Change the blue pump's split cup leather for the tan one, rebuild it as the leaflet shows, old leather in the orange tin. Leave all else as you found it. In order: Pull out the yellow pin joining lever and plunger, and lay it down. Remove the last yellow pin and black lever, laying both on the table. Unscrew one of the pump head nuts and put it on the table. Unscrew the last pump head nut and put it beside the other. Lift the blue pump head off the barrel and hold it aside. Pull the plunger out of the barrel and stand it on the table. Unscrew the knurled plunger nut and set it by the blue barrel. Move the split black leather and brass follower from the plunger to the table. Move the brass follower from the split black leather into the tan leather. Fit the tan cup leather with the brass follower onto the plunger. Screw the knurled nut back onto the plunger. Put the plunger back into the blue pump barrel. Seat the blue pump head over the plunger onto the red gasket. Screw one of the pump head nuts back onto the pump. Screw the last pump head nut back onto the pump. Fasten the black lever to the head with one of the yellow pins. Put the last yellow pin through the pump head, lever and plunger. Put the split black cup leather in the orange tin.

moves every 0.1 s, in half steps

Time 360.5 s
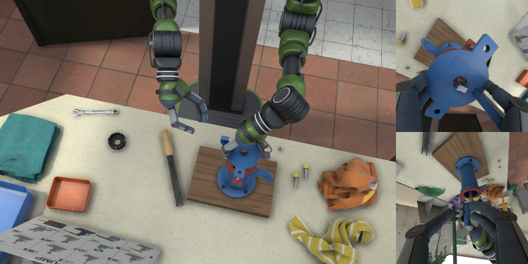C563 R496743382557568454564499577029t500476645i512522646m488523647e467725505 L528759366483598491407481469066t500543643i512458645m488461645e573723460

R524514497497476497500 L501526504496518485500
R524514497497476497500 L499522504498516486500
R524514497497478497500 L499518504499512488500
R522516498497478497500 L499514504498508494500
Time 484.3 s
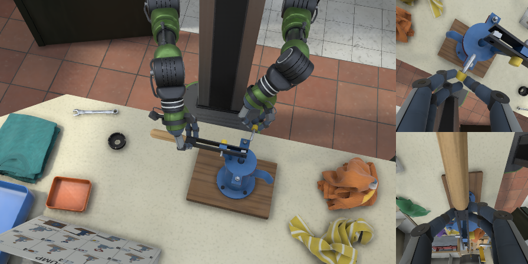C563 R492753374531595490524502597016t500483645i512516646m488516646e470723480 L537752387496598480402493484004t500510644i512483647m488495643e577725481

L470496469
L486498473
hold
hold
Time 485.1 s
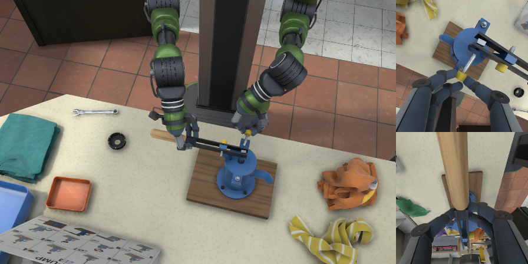C563 R492753374531595490524502597016t500483645i512516646m488516646e470723480 L533752383495598480402492484004t500510644i512483647m488495643e576725476

hold
hold
Lt500493497i500512495
R501496502 Lm500499500
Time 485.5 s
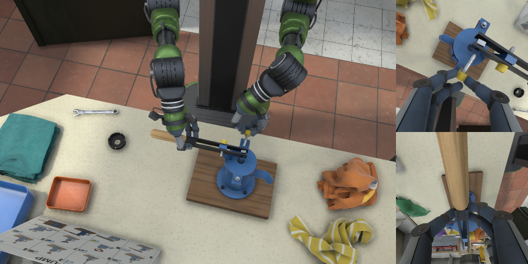C563 R492753374531595490524502597016t500483645i512516646m488516646e470723480 L533752382495598480402492484004t500511645i512484647m488495643e576725476

Lt500494498i500511496m500499501
R501498502 L498498501499492502500i500512495
L496498499499484502500
R499500502499500498500 L495498497499484502500
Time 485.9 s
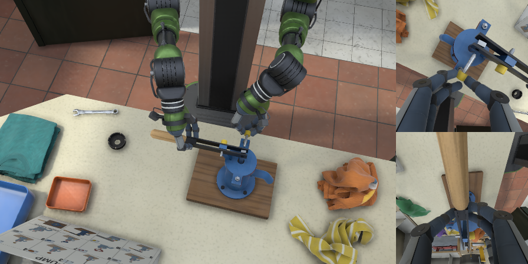C563 R492753373531595490524502597016t500483645i512516646m488516646e470723480 L533752382495598480403491480005t500512645i512484646m488494644e576725476

L494498493501488502500t500494498i500510496
L495498491
L495498489t500495498m500499500
L496498487
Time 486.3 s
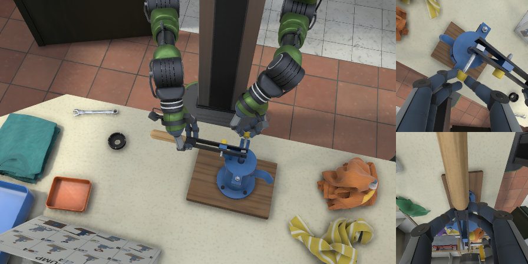C563 R492753374532594490524502597016t500483645i512516646m488516646e470723480 L532752380495598480403490476006t500512646i512484646m488494644e576725475

L496498487
L496498487
L497498488
L496498487t500493497i500510496
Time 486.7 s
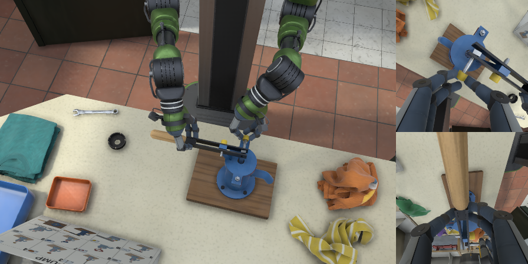C563 R492753374532594490524502597016t500483645i512516646m488516646e470723480 L532752378495598480403490476006t500512646i512485646m488493644e575725473

L496498487m500501500
L496498487i500511496
L496498487t500493497i500512495m500502499
L496498487
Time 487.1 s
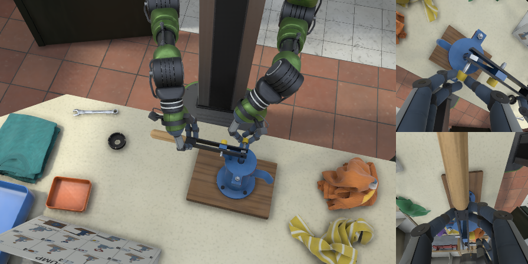C563 R492753374532594490524502597016t500483645i512516646m488516646e470723480 L531752376495598480403490476005t500511645i512484646m488495644e574725471

L496498487
L496498487i500512496
L496498487498500501500t500492497i500513496
L496498487
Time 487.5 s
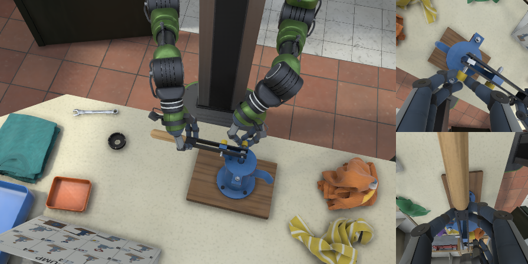C563 R492753374532594490524502597016t500483645i512516646m488516646e470723480 L530752373495598480403490476005t500511645i512484647m488495643e574724468

Rt500527487m500480492 L496498487
L497498490
hold
Lt500494498
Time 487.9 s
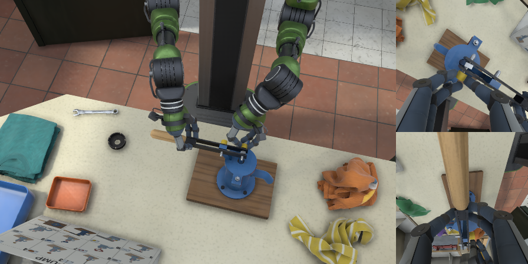C563 R492753373532594490524502597016t500483645i512516646m488516646e470723480 L530752371495598479403490476004t500511645i512484647m488495643e573724467

hold
L501498502
Li500512496m500499501
Lt500494498i500511496
hold
Lt500495498i500510496m500499500
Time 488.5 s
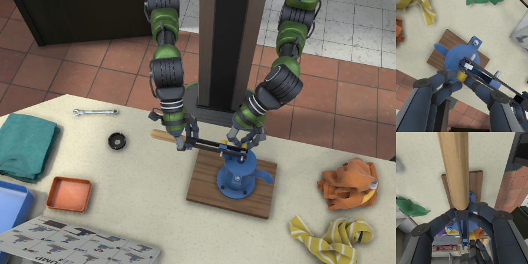C563 R492753374532594490524502597016t500483645i512516646m488516646e470723480 L530752371495598479403490476005t500512646i512484647m488494644e573724467

hold
Lm500499500
R501500502t500524488i500481492m500482493 Lt500496499i500509497
Rt500511496i500491497m500491498 Lt500498499i500504498
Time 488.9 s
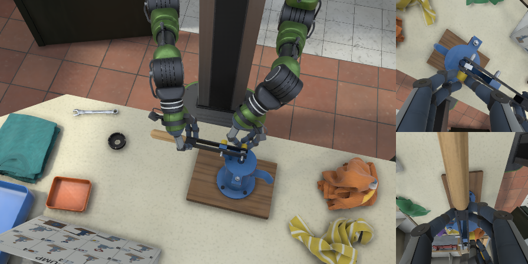C563 R492753373532594490524502597016t500483645i512516646m488516646e470723480 L530752371495598479403490476006t500512646i512484647m488493644e573724467

Rt500499500i500501500m500501500 Lt500501500i500499500
Rt500498500i500502500m500502500 Lt500502500i500498500m500498500
Rt500497500i500503500m500503500 Lt500503500i500497500m500497500
Rt500497500i500503500m500503500 Lt500504500i500496500m500496500
